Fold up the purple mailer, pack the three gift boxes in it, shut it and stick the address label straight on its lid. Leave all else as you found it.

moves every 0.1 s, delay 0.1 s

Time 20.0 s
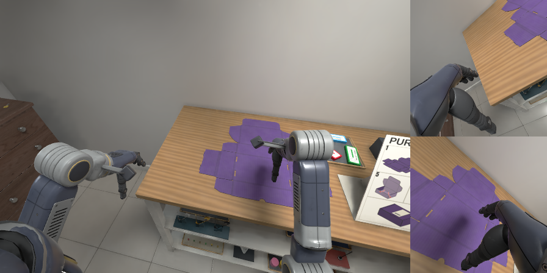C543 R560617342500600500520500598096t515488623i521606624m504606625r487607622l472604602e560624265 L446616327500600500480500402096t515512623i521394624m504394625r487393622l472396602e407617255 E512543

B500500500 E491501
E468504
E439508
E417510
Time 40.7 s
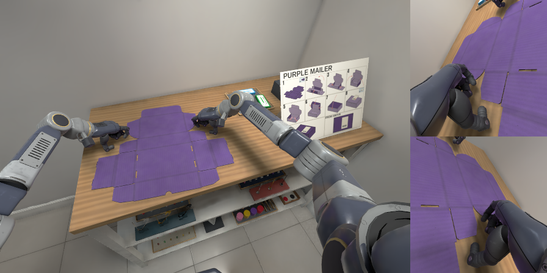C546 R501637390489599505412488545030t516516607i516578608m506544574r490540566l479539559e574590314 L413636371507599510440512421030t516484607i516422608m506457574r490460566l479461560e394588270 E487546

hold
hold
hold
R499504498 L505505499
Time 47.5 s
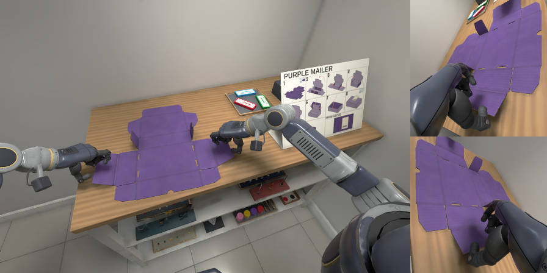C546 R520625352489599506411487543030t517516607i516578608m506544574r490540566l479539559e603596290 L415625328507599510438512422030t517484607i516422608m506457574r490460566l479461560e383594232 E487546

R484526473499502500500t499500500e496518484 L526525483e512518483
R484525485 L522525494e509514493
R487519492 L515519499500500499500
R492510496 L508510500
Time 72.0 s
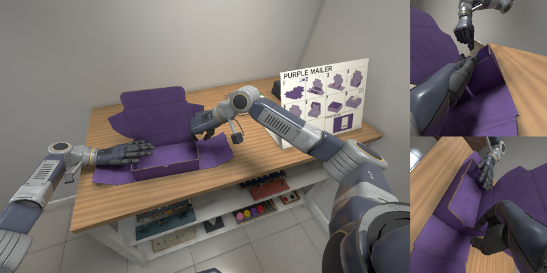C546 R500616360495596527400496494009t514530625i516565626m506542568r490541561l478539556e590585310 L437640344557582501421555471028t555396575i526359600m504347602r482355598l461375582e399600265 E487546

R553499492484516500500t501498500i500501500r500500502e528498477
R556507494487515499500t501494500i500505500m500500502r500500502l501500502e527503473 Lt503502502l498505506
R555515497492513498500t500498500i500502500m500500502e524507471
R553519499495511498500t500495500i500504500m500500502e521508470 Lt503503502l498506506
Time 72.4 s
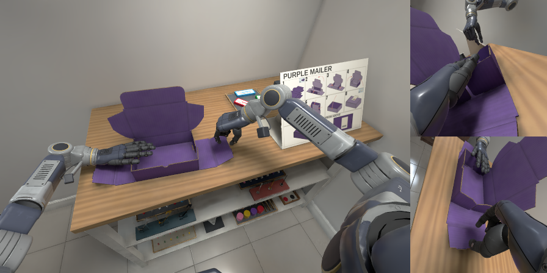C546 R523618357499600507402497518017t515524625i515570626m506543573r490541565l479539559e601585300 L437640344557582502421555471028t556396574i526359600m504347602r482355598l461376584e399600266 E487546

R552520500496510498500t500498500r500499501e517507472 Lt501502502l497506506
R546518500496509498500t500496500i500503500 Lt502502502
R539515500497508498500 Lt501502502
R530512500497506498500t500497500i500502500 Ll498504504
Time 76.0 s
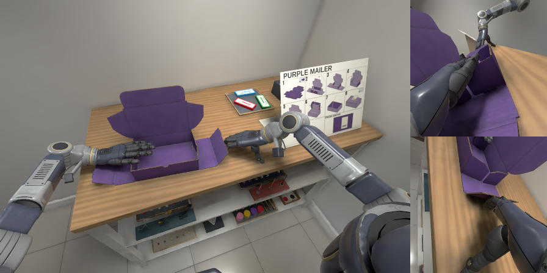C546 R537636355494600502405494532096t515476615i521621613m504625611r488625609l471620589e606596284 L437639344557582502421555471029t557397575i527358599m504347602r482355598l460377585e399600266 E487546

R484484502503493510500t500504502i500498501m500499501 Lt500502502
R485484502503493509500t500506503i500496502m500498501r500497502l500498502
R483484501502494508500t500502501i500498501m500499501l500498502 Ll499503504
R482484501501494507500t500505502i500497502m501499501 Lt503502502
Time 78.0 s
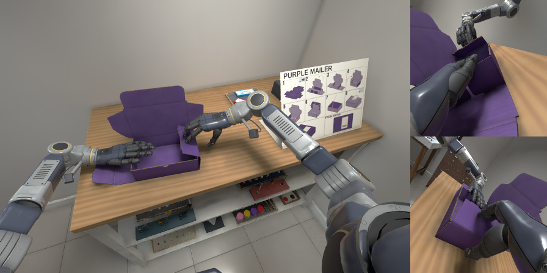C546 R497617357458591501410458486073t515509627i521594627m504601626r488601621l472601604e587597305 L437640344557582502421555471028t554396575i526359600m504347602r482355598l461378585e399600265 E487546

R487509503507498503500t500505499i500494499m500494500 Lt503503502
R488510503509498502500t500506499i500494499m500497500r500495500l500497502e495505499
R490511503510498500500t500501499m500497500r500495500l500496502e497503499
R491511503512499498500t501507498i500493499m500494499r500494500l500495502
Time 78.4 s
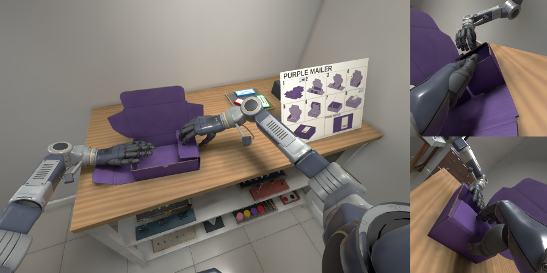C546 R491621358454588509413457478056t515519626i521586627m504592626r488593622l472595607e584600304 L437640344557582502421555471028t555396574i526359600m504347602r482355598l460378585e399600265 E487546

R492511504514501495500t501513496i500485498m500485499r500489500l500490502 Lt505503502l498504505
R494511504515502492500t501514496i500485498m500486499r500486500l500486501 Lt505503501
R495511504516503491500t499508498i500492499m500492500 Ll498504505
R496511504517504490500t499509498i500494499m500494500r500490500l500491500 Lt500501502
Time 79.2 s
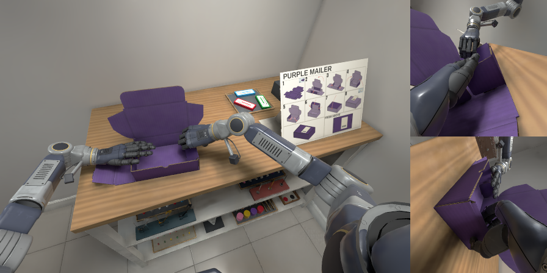C546 R490629363476582552404490473025t516531622i521570624m504571624r488570622l472572609e587600303 L437640344557582502421555471029t556396574i526359600m504347602r482355598l460378586e399600266 E487546

R502506503513503498500t500511498i500492499m500495500r500496500l500496500
R503507503510503499500t500512497i499491498r500497500 Ll499503503
R503509503508502500500t500512497i499488498m500496500r500497500l500497500 Lt502502502
R505510504506501500500i499487497m500496499r500497500l500497500 Lt501501502
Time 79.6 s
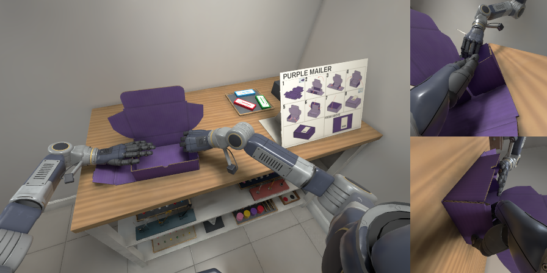C546 R491630364480571567403497475017t515536622i521569625m504566624r488566622l472568609e589604298 L437640344557582502421555471029t555397574i526359600m504347602r482355598l460377585e399600266 E487546

R505510505t502511497i500487497r500497500l500497500 Lt500501502
R504508505501501499500i500487497m500496499 Lt499501502l499503504
Lt497501502
Rm500496499r500499500 Lt498501502
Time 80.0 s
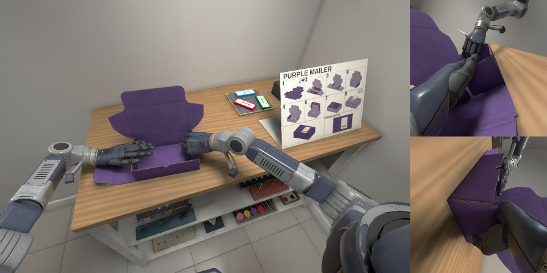C546 R491631364480567571403497475013t514538621i521567625m504565624r488563622l472565609e590606295 L437640344557582501421555471028t554396574i526359600m504347602r482355598l459376584e399600267 E487546

R503507505t504509497 Lt500501502
R503509505500501498500m501496498 Ll500506506
R502513505501503497500 Lt502501501
R502516505502504497500 Lt500501502
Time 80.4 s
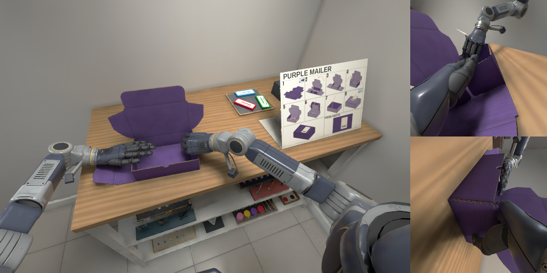C546 R491631365480567572403498476013t515538621i521567625m504564623r488562622l472565609e589606295 L437640344557582502421555471028t553396574i526359600m504347602r482355598l460377585e399600266 E487546

R502516504502504497500t503508497 Lt499501502
R502516503502504496500t502512496i500489498m500497501r500498500l501498500 Ll500504505
R501518503502504496500
R501520502503503497500t503512496i500491498m500497500r500498500l500497500 Ll500504505
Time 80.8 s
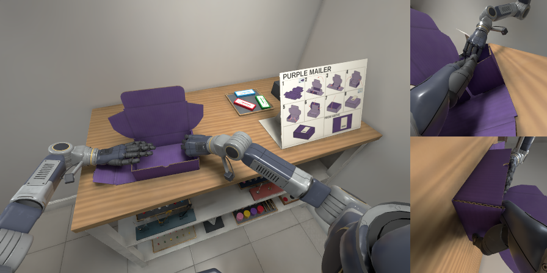C546 R491633365487565575402501481007t514539621i521561624m505562623r488561622l472564609e587609294 L437640344557582501421555471028t552395574i526359600m504347602r482355598l460378585e399600267 E487546

R500522502504503497500t503513496i500492498m500497500r500497500l500497500 Ll500503504
R500522503504502497500
R501521503t504514495i500492498m500497500r500497500l500498500
Rt504516494m500497499r500497499l500498500
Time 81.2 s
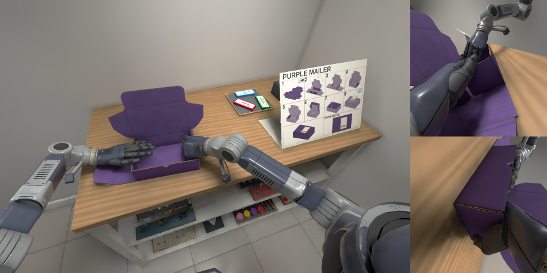C546 R491634365492565576401504486006t513538622i521557624m504559624r488559622l472560609e584612293 L437640345557582502421555471028t552396575i526359600m504347602r482355598l459376583e399600267 E487546

Ri499492497m500497499r500496499l500498500 Ll501506506
hold
R502521504505500499500
R502523503506501498500t505517494 Ll500504504
R502524503506501498500 Lt500501502l500504505
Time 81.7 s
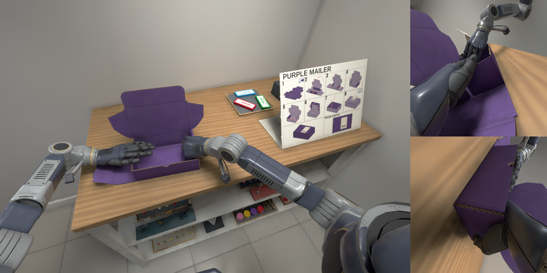C546 R491635365493565576401505486005t512537622i520557624m504558624r487558622l472558609e584612293 L437640344557582501421555471028t552395574i526359600m504347602r482355598l460378586e399600267 E487546

Rr501496499
hold
Lt499501501l500503504
hold
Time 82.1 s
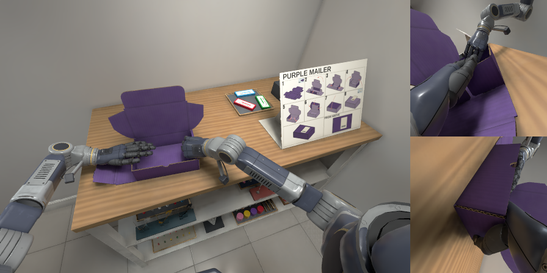C546 R491635365495565576401507488005t511537622i520557624m504558624r488557622l472558609e583613293 L437640345557582502421555471028t552395574i526358600m504347602r482355598l460377585e399600267 E487546

R502523504504501499500t507525489i500489496m500496498r500495498
R501522504503503497500t507527488i500488495m500495498 Lt502501501
R501521504503503496500i500487495 Lt504502501
R501521504 Lt503501501
R501521504503503498500
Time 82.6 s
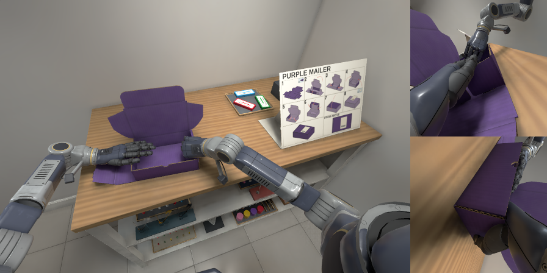C546 R490635365497565576401509489004t511538622i520557624m504558623r487557622l472558609e581613294 L437640345557582502421555471028t552396574i526358600m504347602r482355598l460376584e399600267 E487546

Lt498499502l500505505
Lt501501501
Lt498500501l500505505
R501523504503501499500
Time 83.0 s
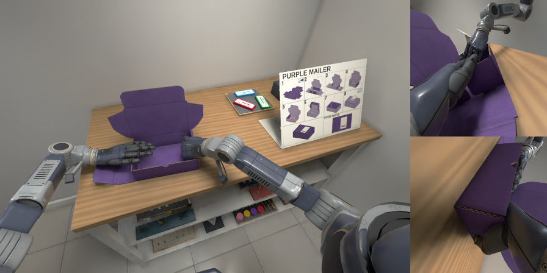C546 R490635365497565576401509489004t511538622i520557624m504558623r487557622l472558609e581613293 L437640344557582502421555471027t553395574i526358599m504347602r482355598l460378585e399600267 E487546

R502525504504499501500 Ll501504505
R503526504505499501500
R503527504505499501500 Lt500501502
Ll500504504
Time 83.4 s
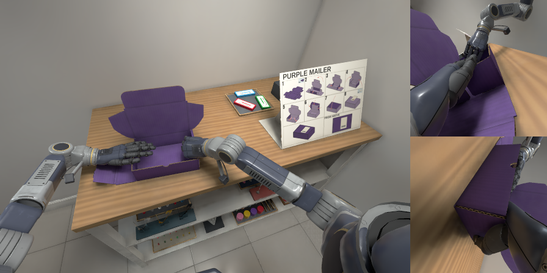C546 R491635365495565576401507488004t511537622i520556624m504557623r487557622l472558609e583613293 L437640345557582502421555471027t551395574i526358599m504347602r482355598l460377585e399600267 E487546

R503527504505498501500
Ll500504504
Ll500504505
Ll500505505
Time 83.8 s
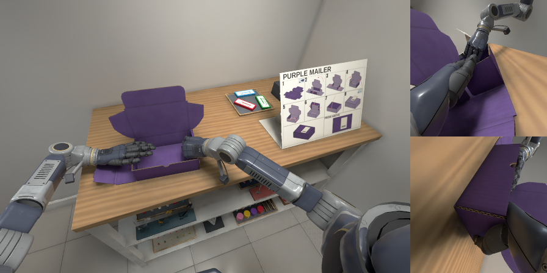C546 R491635365495565576401506488004t511537622i520556624m504557623r487557622l472558609e583613293 L437640344557582501421555471027t551395574i526358599m504347602r482355598l460378585e399600268 E487546

R503522505t507524490i500490496m500497499 Ll500504505
R502517505504497501500t507522491i500491497m500498499r501496499 Ll500504504
R502511505t507521492i500492497 Ll500502503
R502506505503497502500t506519492
R501502504502497502500t506518493i501493497m500499499r500497499 Ll500504504
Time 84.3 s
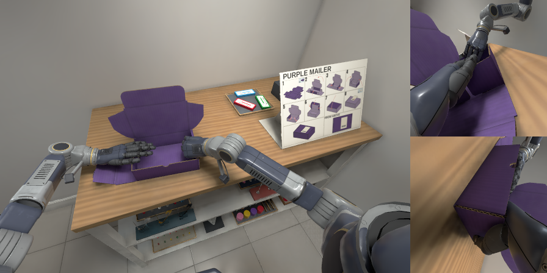C546 R491635365495565576401507487005t511537623i520556624m504557623r487557622l472558609e583612293 L437640344557582502421555471027t551395574i526358599m504347602r482355598l461378586e399600267 E487546

R501499503502497502500t504514495i500495498m500499500r500498499e508495501 Ll499504505
R500497503502497503500t501505498i500498499r500499500 Lt499501502l499504505
R500496502t498499500i499500500m500501500r500501500l500501500
Rt498498500i499502500m500502500r500502500l500502500 Ll499504505
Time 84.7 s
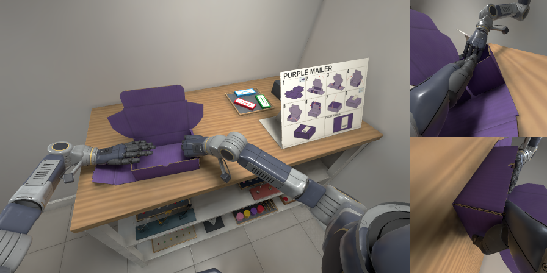C546 R491633365492565575401506484006t514536623i520557624m504558624r487557622l472558609e585610294 L437639344557582502421555472028t552395574i526358599m504347602r482355598l461375583e399600265 E487546

Ll498505505
hold
hold
Ll498506506
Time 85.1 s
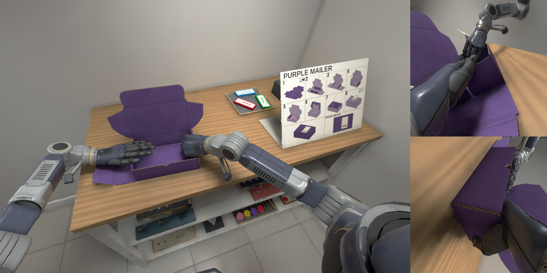C546 R490633365490564576402505483011t512534623i519559624m504560624r487559622l472560609e586610294 L437640344557582502421555471028t551395575i526358599m504347602r482355598l461376584e399600265 E487546

Ri500498500 Lt500501501
hold
Rt499501499
Ri501498499 Lt501500501
R501501500
Ri501497499
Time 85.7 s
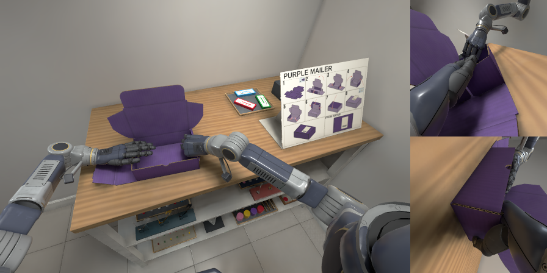C546 R491633365490564576402504483010t511534622i520559624m504560624r487559622l472560609e586610293 L437640344557582502421555471027t550395574i526358599m504347602r482355598l460378585e399600265 E487546

Rt504498501i501501500m500502501r500499499l500499500 Lt500501501
Rt504503500i500499500m500501501r500498499 Lt500501501
Rt504509498i500496499m500499500 Lt501502501
Rt502511497i500494498r501498499 Lt500501501
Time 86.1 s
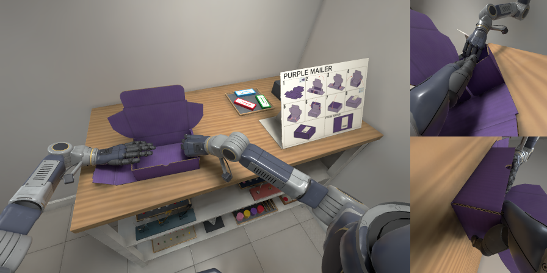C546 R491633365490564576402504483011t514535623i521560625m504561625r487559622l472559609e586610293 L437640344557582502421555472027t551395574i526358599m504347602r482355598l460378585e399600265 E487546

Rt501507498i500495499m500498499l500499500
Rt501504500i500498500m500499500 L501511498497500501500t499500501
Rt501501500i500499500r500499500l500499500 L500509499499500502500
Rt501499501i500501500m500501501r499500500 L500508500500500502500t499500502l499504505e499498500
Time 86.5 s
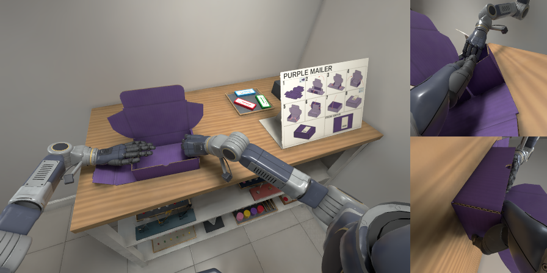C546 R491633365490564576402505483007t515537623i521558625m504559624r488558621l472558609e586610293 L437640344556583503421555472027t549394574i526358599m504347602r482355598l460379586e399600265 E487546

R500501500t500499500 L501507500500500501500l499503504e500498500
Rm500500501l500498500 L500506499
Rt500499500 L500507498t501502501i500499498l500503504
Ri500499500r501500500 Ll500502502
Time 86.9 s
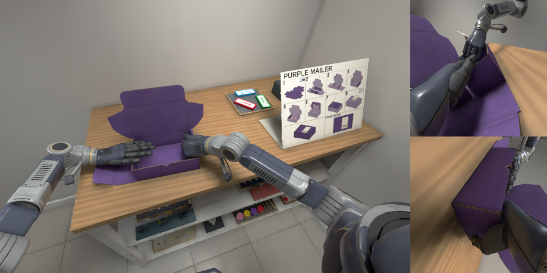C546 R491633364490564576402505483010t515535623i521560625m504560625r487559621l472557609e586610293 L437639344556583506421555474027t550394575i526358599m504347602r482355598l459379588e398600264 E487546

Lt503502501i500498497l500502502
Rt500499501 Lt500500501i500497497l500501501
Lt500500501
Rt500498501i500502501m500502500r500503500l501502500 L501509498497499501500t497499501i501497497
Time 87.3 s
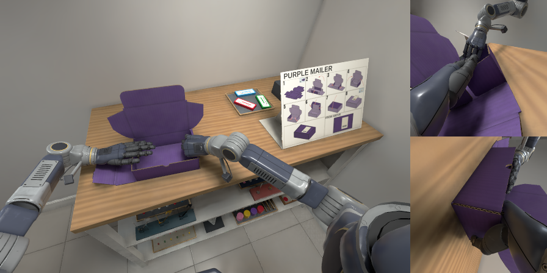C546 R491633364490564576402505483011t515534624i521559625m504560626r488559622l472557609e586610293 L437639344556583506421555475028t552395575i526357598m504347602r482355598l460379588e398600264 E487546

Ri500503500r500504500l500506500 L501507499499499502500t498500501i501498497l500501500
Ri500503500l500506500 L501506499500500502500t499501501
Rl500506500 Lt501501500l499500499
Lt500501501i500499498
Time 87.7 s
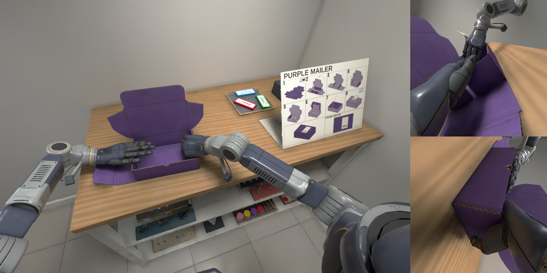C546 R491633364490564576402505483015t515532625i521563625m504562626r488562622l472562609e586610293 L437639345554584509420555475028t550395575i527357598m504347602r482355598l461380589e398600263 E487546

L500500499500500500500t499500501i500499498l499499497
Li500499498l499499497
Ri500499500m500500499 L501501499l500498496
Ll500498496
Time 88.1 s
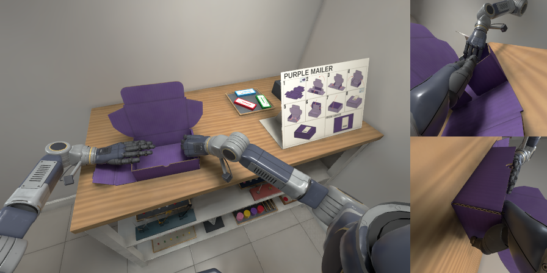C546 R491633364490564576402505483016t515532625i521563625m504562626r488563622l472565610e586610292 L437639345555583509420555476027t550395575i527359600m504347602r482355598l460380588e398600263 E487546

Ll500498495
Ri500498500 Ll500498495
L501502498t499500500l500498495
L500504498500500501500l500499499
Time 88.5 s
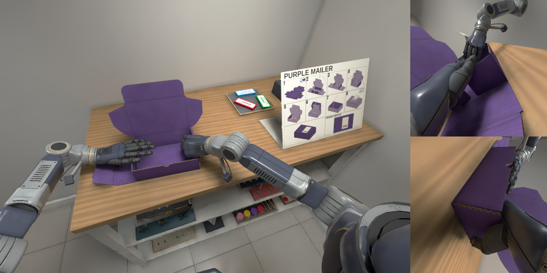C546 R491633364490564576402505483016t515532625i521563626m504563625r488563622l472565610e586610292 L437639345555583509420555476027t550395575i527359600m504347602r482355598l460378584e398600263 E487546

Ri500498500 L500505499501500502500l500499500
L500505499t500500501
Ll501501502
Ri500498499 Ll500501502
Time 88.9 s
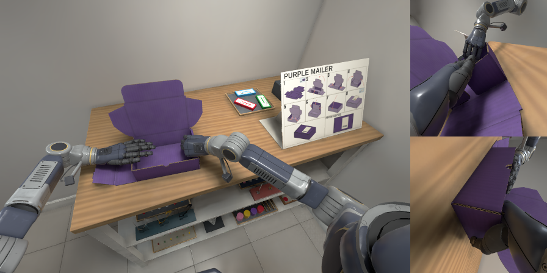C546 R491633364490564576402505483015t515532625i521562626m504562625r488563622l472565610e586610292 L437639345554584509420554476025t548393573i527359600m504347602r482355598l460377584e398601263 E487546

L501503498500500501500t502502501
Ri500498499
Lt503502502
Lt503502502
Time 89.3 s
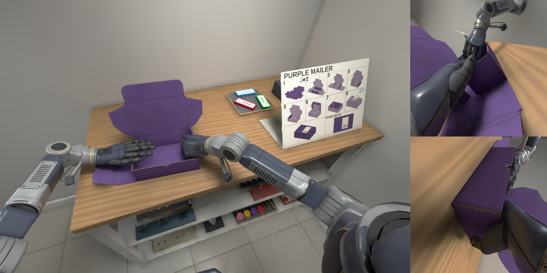C546 R491633364490564576402505483015t515532625i521562625m504562625r488563622l472565610e586610292 L437639345554584509420554475026t547394573i527359600m504347602r482355598l460377585e398601263 E487546

hold
R501499500499499501500t500503499r500495500l500495500 L501504498499500501500t502502502
R502499502498497502500t501510497i500495499m500499500 L501504497498500500500l501500500
R504499503498496502500t502515495i499492498m500497499
R504499503499497502500t502520492i499489496m500495498r500497499 L501504497499500501500t502501502
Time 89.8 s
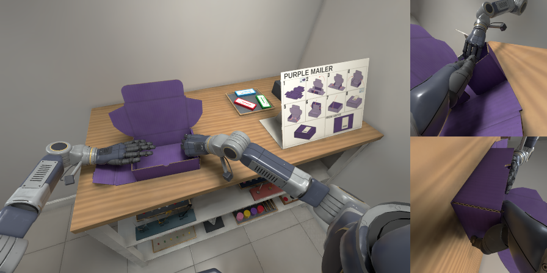C546 R491633365488565575402503481012t515535624i521562625m504562625r488560622l472561610e587609293 L437639345554584508420554475026t548394574i527359600m504347602r482355598l460377585e398600263 E487546

R503499502r500496498 Lt501501502
R502500500i500491497r500495498l500499500 L501504498
R501503500501499500500 Lt502502502l499500501
R501507500
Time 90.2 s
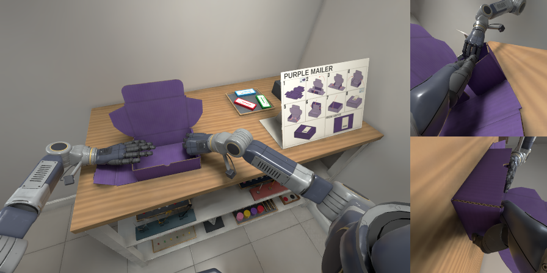C546 R492633365485566573402501479005t515539622i521559624m504560624r487559622l472560610e589607294 L437639344554584507420554474026t550394574i527359600m504347602r482355598l461377585e398600263 E487546

R501512500501500500500m500497499
R500515500502502499500 Lt504502501
R500518500503502498500t503517493r501497499 Ll500502502
R500521500504502497500
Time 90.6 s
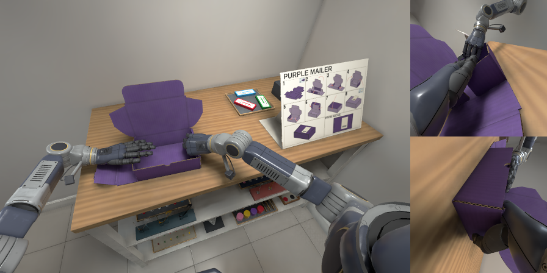C546 R492634366487565575402502481005t514539622i521558625m504559624r487559621l472559610e588608294 L437639345554584508420554474027t550395575i527359600m504347602r482355598l460376584e398601264 E487546

R500521500504502497500
Lt503502501
hold
Lt503502501l500500499
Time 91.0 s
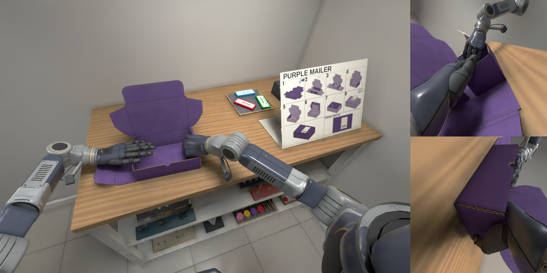C546 R492634366491565576401505484005t512539622i521558625m504559624r488559622l472559610e585610294 L437639345554584507420554474027t551395574i527359600m504347602r482355598l460378586e398600265 E487546

hold
Lt502501501
Ll500499500
Lt501501502l500500501
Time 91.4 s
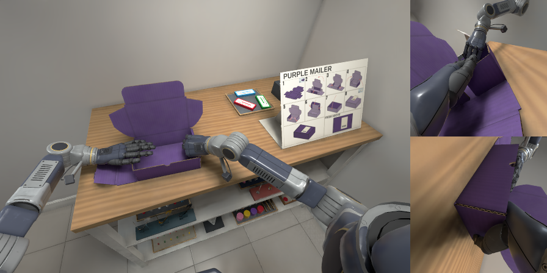C546 R492635366491565576401505484005t512538622i521558625m504559624r488559621l472559610e585610294 L437639345554584507420554474027t551395574i527359600m504347602r482355598l460378585e398600265 E487546

Ll500500501
Ll501500500
Ll500500499
Ll500501501
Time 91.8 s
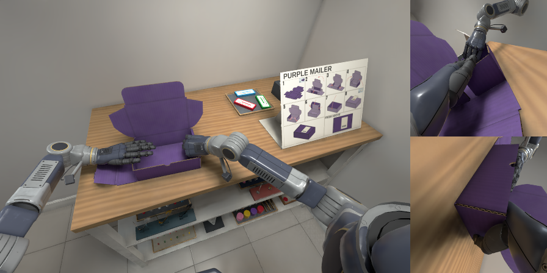C546 R492635366491565576401505484005t512538622i521558625m504559624r488559621l472559610e585610294 L437639345554584507420554474027t550394574i527359600m504347602r482355598l460377585e398600265 E487546

Ll500501500
Ll500500501
R501517501 L501502499
R501513502504498496500 L501494497
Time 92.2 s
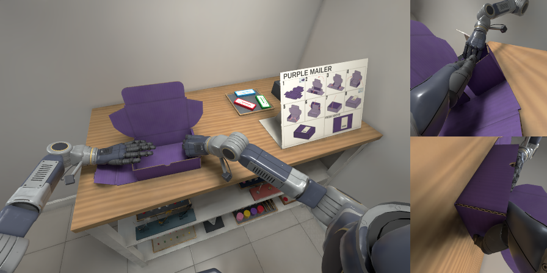C546 R492635366491565576401505484005t512538622i521558625m504559624r488559621l472559610e585610294 L437640345554584507420554474026t550394574i527359600m504347602r482355598l460377585e398600265 E487546

R502509503505497493500 L502486495t502502501l500500499
R502508503505498495500 L502479493t503501500l500499498
R502508502 L502475491t504500499e490496488
L500470486500499501500l500498498e486494484
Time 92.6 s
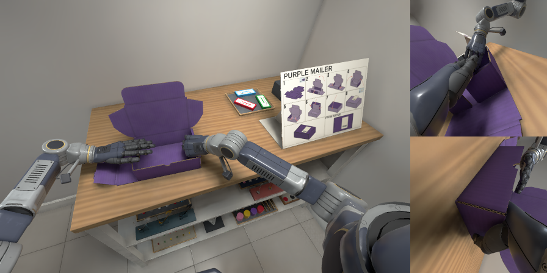C546 R492634366493564577402512482005t513539622i521559625m504559624r488558621l472559610e585609295 L438634342553584507419553474028t552396576i527359600m504347602r482355598l460378586e396601261 E487546

L493468483499498503500
L475474481496494509500t501500499
L458483480494490514500t500500499l499499498
L449489481494488517500e478478471
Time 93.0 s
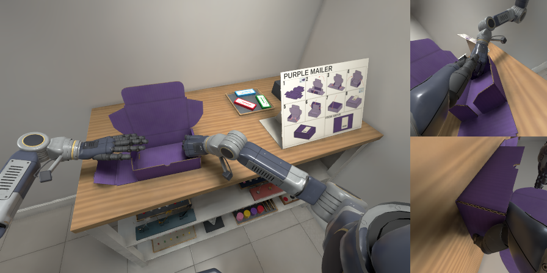C546 R492634366493564577402512482005t513539622i521559625m504559624r488558621l472559610e585609295 L432622336547588508417547469028t555396575i527359600m504347602r482355598l460376585e389597252 E487546

L446492482494487518500e479474473
L446493482493487518500l500499499e483475476
L447493483493487518500t500500501e486475479
L450493484494488518500l500499499e488475481
